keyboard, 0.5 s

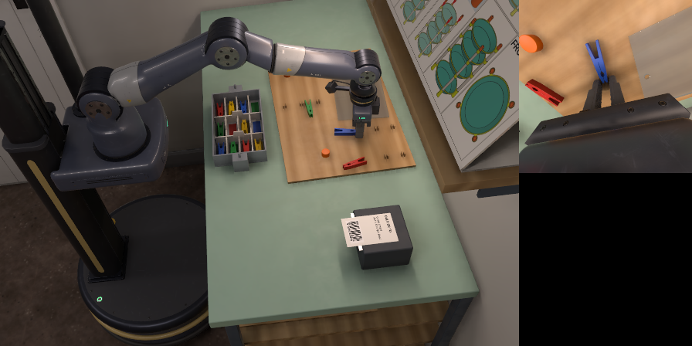R 191 1059 995, 0 100 1, 11 -1 99, 17. Base. Camera 1922, -6 77 63, 100 8 0

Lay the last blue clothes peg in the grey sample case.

> r1 x5
